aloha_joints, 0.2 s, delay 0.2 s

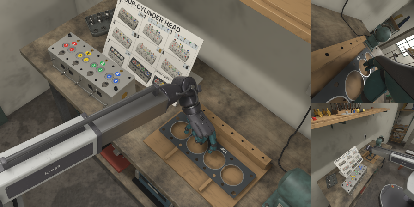R joints -8 81 234 -39 -86 78, 759 -20 51, -21 -8 -97, 34 -94 0, 93, tips 16 -13 121, 22 109 117, 4 102 123, -9 28 74, -17 29 64. Torso joints 708. Base. Camera 266 -555 1274, 29 51 -81, 87 -50 0
[-0.135, 1.418, 0.234, -0.681, -1.499, 1.358, 1.00, 0.016, -0.013, 0.121, 0.022, 0.109, 0.117, 0.004, 0.102, 0.123, -0.009, 0.028, 0.074, -0.017, 0.029, 0.064, 0.708, 0.000, 0.000, 0.000]

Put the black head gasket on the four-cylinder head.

[-0.134, 1.401, 0.236, -0.682, -1.485, 1.368, 1.00, 0.016, -0.013, 0.121, 0.022, 0.109, 0.117, 0.004, 0.102, 0.123, -0.009, 0.026, 0.069, -0.016, 0.030, 0.064, 0.708, 0.000, 0.000, 0.000]
